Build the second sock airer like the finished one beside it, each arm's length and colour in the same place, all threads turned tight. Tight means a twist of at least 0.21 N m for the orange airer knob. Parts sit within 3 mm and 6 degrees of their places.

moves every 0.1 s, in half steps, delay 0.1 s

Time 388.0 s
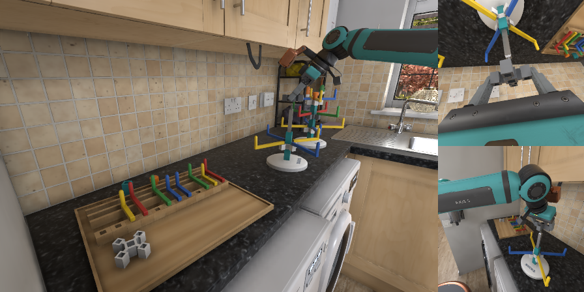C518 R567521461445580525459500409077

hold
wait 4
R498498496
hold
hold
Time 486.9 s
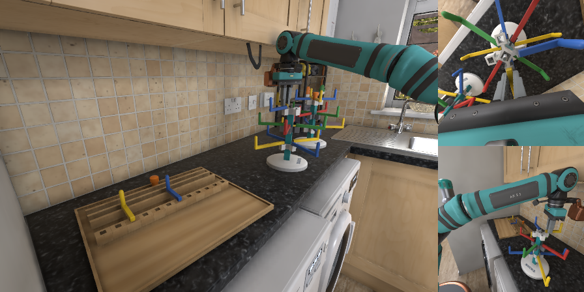C518 R565529470500600500406500465011

hold
R503498499500500500511
hold
hold
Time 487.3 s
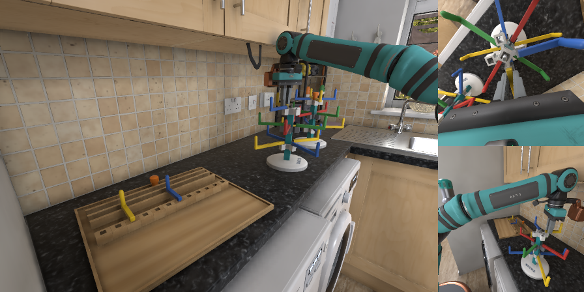C518 R565529470500600501406500465014

hold
R501496498
R501486498
R501474496
R506460489
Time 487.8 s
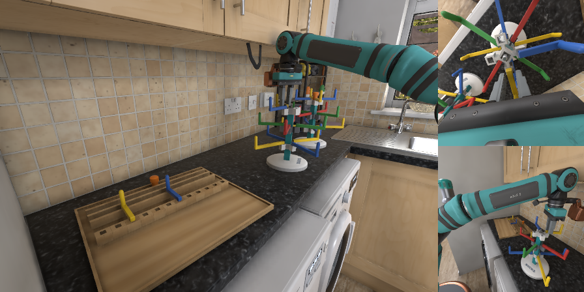C518 R565528470500600500406500465022

R511454476498502499500
R522458446496502499500
R529466417496502499500
R524482387496502499500
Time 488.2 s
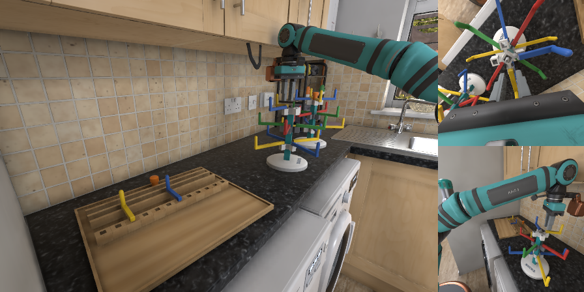C518 R566522466500600499406500466022

R507494369496500499500
R472510365498498499500
R439522368502494501500
R408532377506492502500
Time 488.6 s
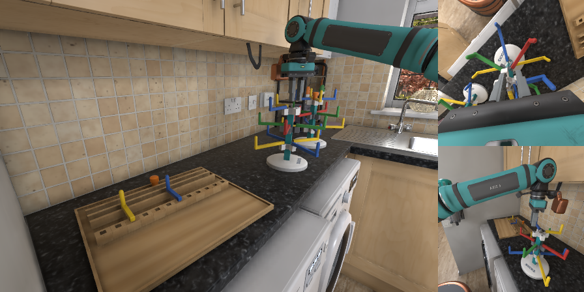C518 R566522446501600498406500466022

R387536384508490503500
R375540392505490504500
R368542398503490503500
R366544401501490503500
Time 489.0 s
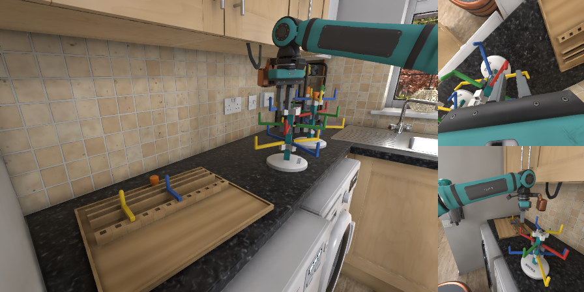C518 R549528429500600501408501461022

R366546403499490502500
R364548402497490501500
R363548406496488500500
R361548406494488499500
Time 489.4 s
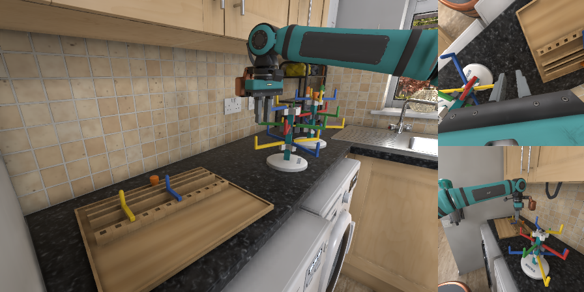C518 R528535414500600501410501456022

R360546408494488499500
R360548409493488496500
R360546410493490496500
R360546410492490498500
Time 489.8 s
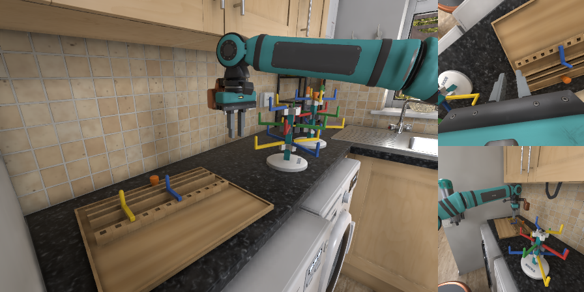C518 R506543400502600499413501450022

R360548411492490498500
R361550412492488498500
R362550412492488497500
R362552411492488497500
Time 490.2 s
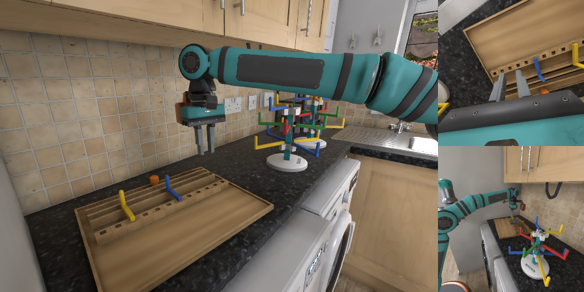C518 R484551386504600495416501445022

R361552412492488497500
R363552413490490493500
R364552415489488492500
R371554419487490490500
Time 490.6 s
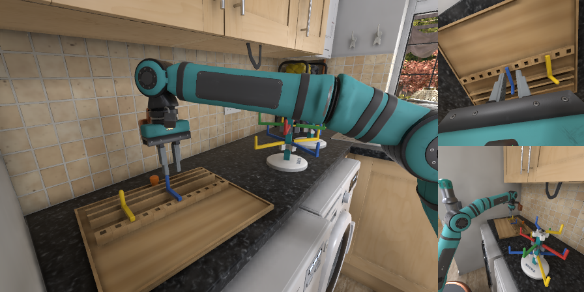C518 R462559373507599491420500440022

R383556429488490493500
R408560443489492494500
R433566456491494495500
R460568473
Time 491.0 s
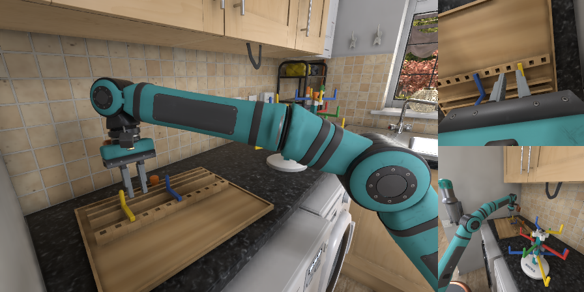C518 R444568362512598486423500436022

R483568486
R495556496
R501540498
R501522498500500500500
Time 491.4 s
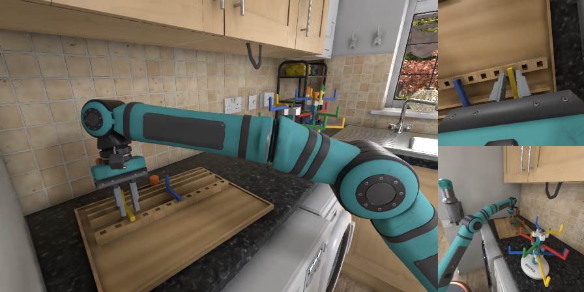C518 R440579360513598484424500435022

hold
hold
R503498500
hold
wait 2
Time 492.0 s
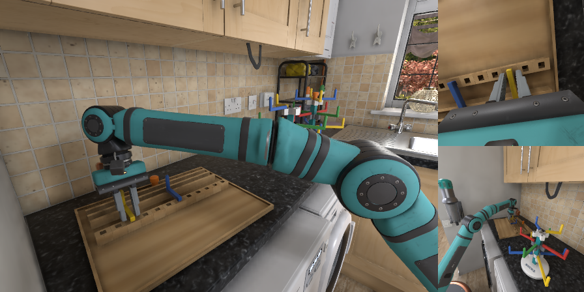C518 R440581360514598484424500435022

hold
R504494501
hold
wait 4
R503496500500500500478
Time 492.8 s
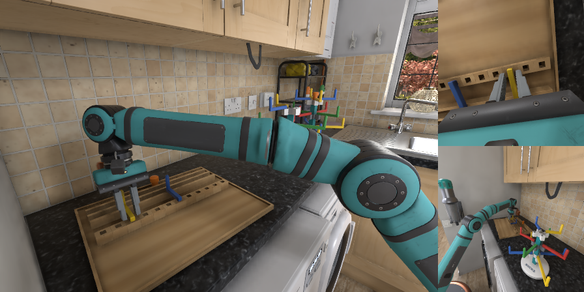C518 R441581360514598484424500435022

hold
hold
hold
R504490498
R504478498
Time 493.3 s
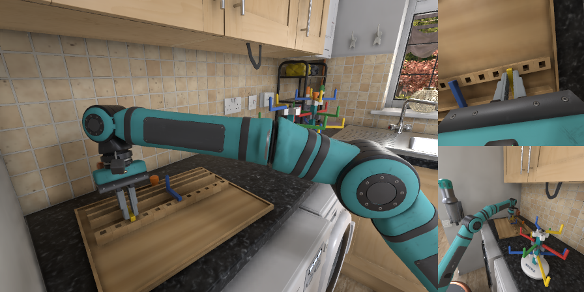C518 R441581360514598484424500435011

R504458498
R506438500502498501500
R516426509503492503500
R537424521506482505500
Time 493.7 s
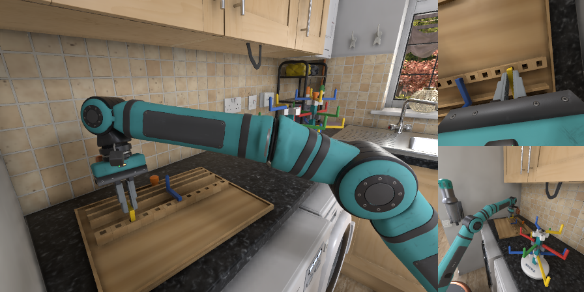C518 R441575360513598484424500435011

R568430541508466509500
R600440559509450511500
R626446575508436511500
R639448583506426510500
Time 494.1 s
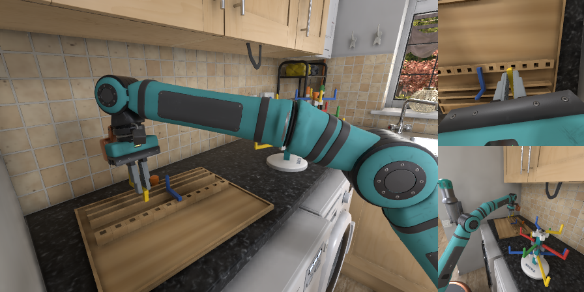C518 R451565367511599490437499422011

R642448587504422505500
R645446589502420499500
R643444589501418493500
R645444590501418491500
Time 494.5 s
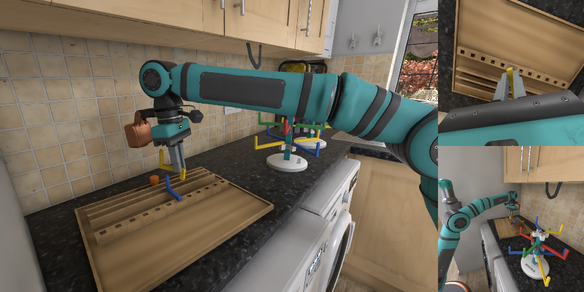C518 R472557380511599497474500403011

R643442591500418490500
R645444591501420490500
R644442593502420490500
R643442593503422492500
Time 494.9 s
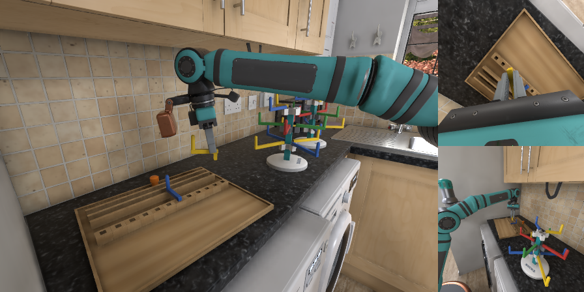C518 R494549394516599503518500402011

R640438593504422493500
R637436593505422493500
R634432595505422494500
R634430599507422493500
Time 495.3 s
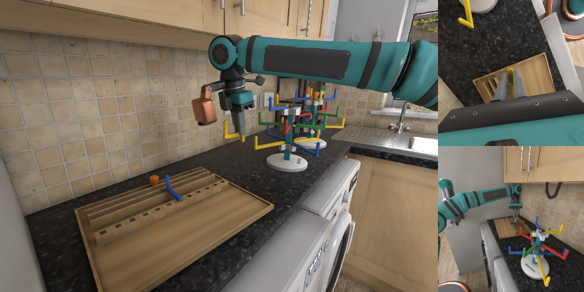C518 R515540409517598512557500418011

R633428599509424492500
R634428600511426491500
R633430600512428492500
R632430598513428494500
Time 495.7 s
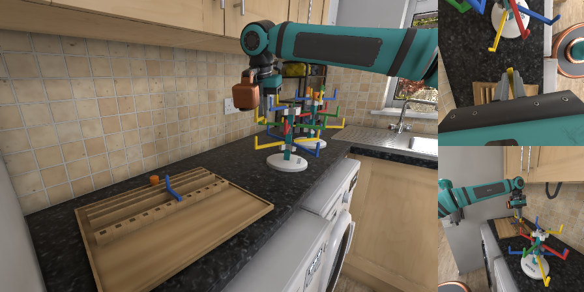C518 R536530424513597522585500447011

R630428597510424497500
R624430594504420498500
R616434587496416501500
R604444577492418500500
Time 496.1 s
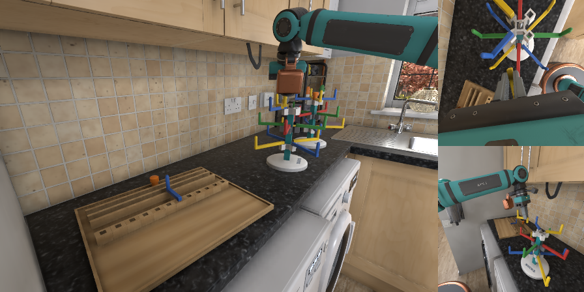C518 R555519439504596529599500485011

R590458562488426499500
R575476550488436498500
R554500535490452497500
R536526522494468499500
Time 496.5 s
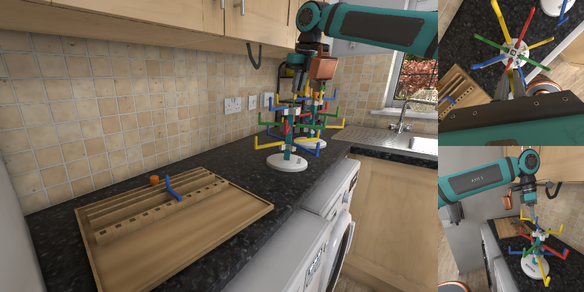C518 R569513449494597522597500525011

R518540509
R509540503
R504528499
hold
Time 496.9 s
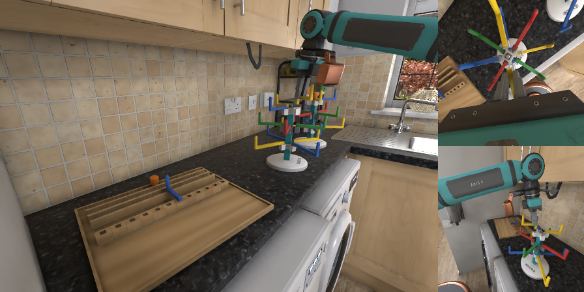C518 R572519451492598520594500535011

hold
R501500498
hold
hold
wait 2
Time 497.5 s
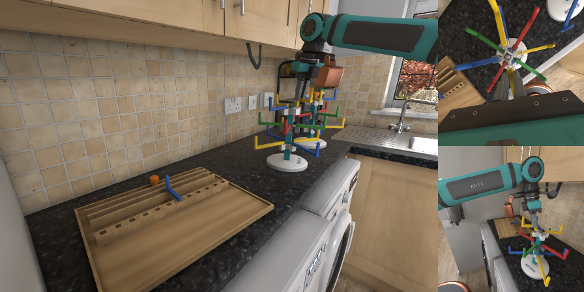C518 R572521452492598520594500535011

R501500498
R499500497
hold
hold
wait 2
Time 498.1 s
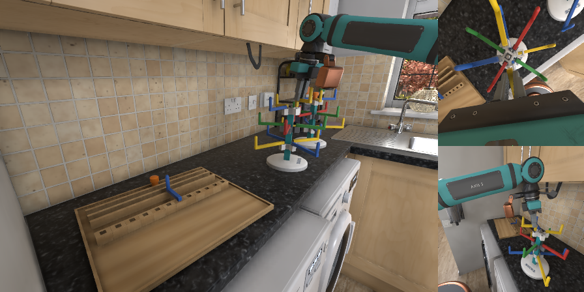C518 R572521451492598520594500535011

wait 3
R503500497501498498500
R503506499
R503514499
R501522498
R501528498
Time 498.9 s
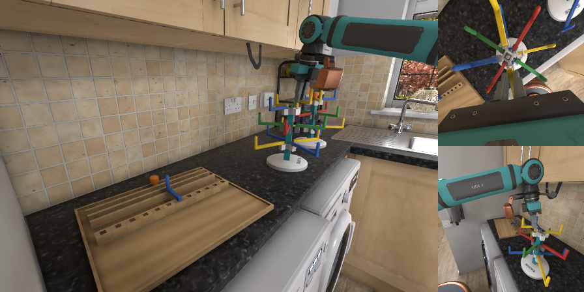C518 R572522452493598520594499535011

R501528496
R501524496
R503516499
R503510499
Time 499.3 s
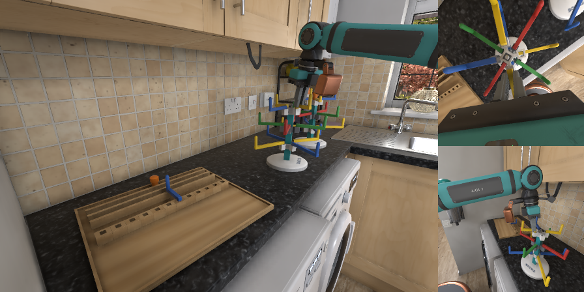C518 R572527451493598520594499535011

R503504499
hold
hold
hold
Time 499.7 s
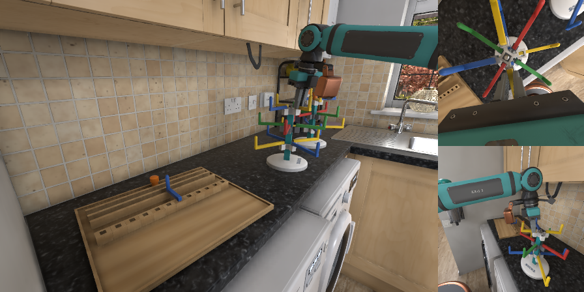C518 R572528451493598520594499535011

R501498498500500500511
hold
hold
hold
R503494499
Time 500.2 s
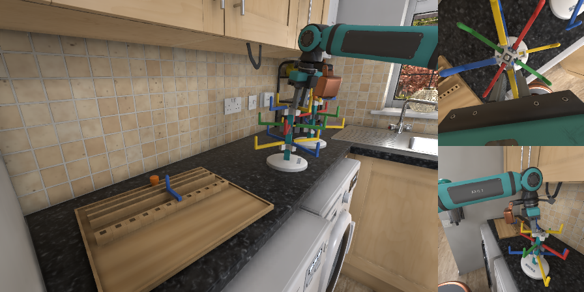C518 R572528451493598520594499535022

R503484499
R501472496
R498456495500504500500
R491448490500512500500
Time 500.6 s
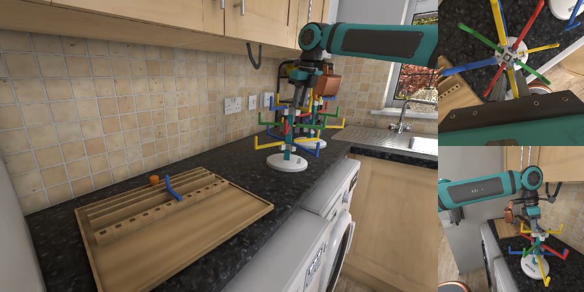C518 R572526451493598520594499535022

R474456479500528500500
R455474465498546499500
R431502447496568501500
R410522432496584501500
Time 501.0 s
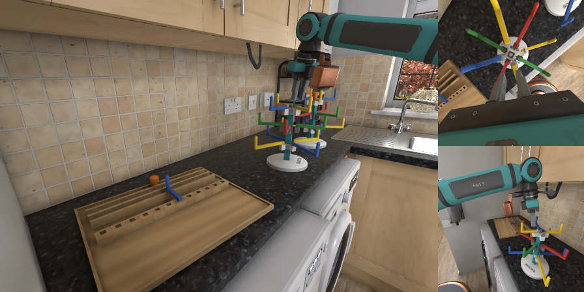C518 R569520449496598520597499524022

R395540421494592501500
R385550416494596502500
R380556412492596503500
R378558410493594504500
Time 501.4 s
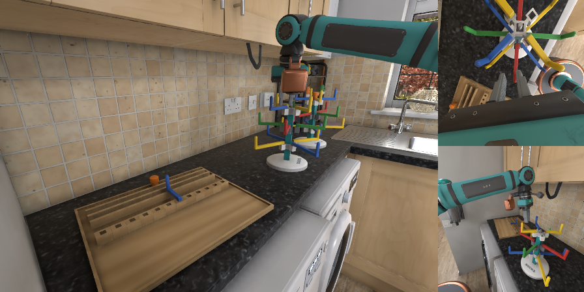C518 R554525438504598517598499478022

R375560409491594505500
R374562410492594506500
R376560411493594507500
R375560411495594507500
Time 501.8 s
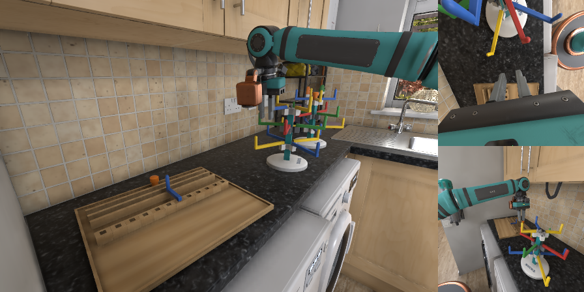C518 R534534425510599510575500433022

R375558413495594509500
R370560413496594509500
R370560415497594510500
R368560416499594510500
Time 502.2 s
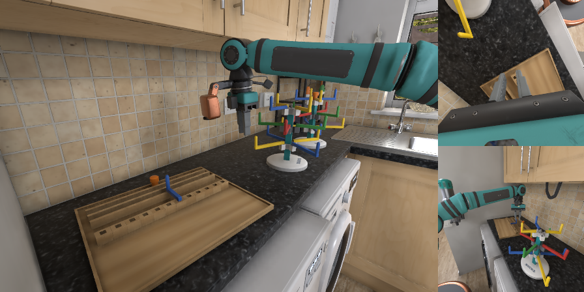C518 R514544411509600503533500406022

R368560417500594510500
R368560419501594510500
R368562418500594508500
R371562421501592508500
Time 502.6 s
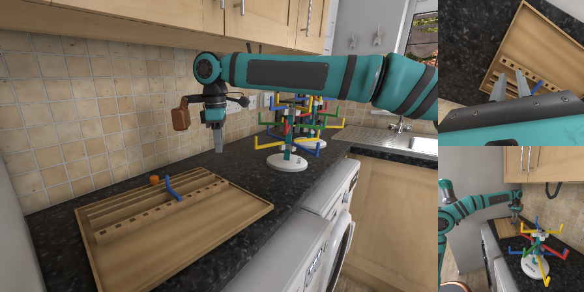C518 R493553399506600500483500401022

R379564424502588508500
R390564431503580507500
R413570445503564505500
R437574460502546503500
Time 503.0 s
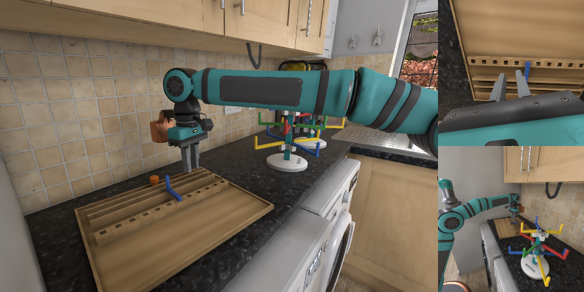C518 R474564387502600499440500420022

R463576477501528504500
R484572488500514503500
R497558495
R501542498
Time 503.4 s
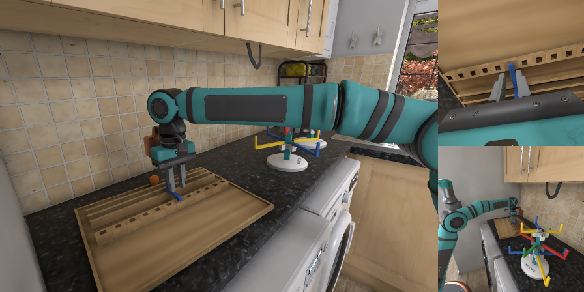C518 R465576382500600500424500434022

R501522498
hold
hold
R503498500
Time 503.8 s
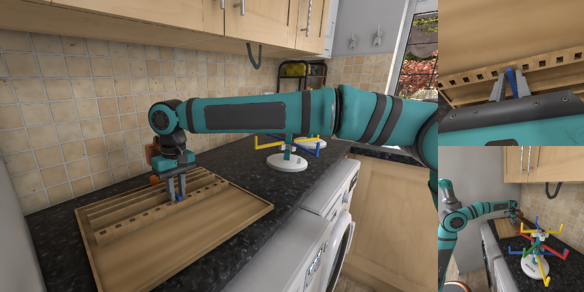C518 R465581382500600500424500435022

hold
hold
hold
hold
R503496500
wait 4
R503496500
hold
hold
R504496498500500500478
hold
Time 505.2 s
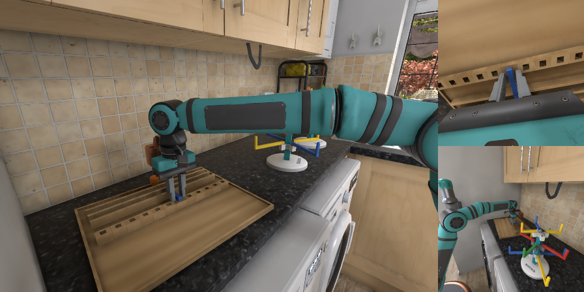C518 R465581382500600500424500435022

hold
hold
R503490500
R503480500
R503460500
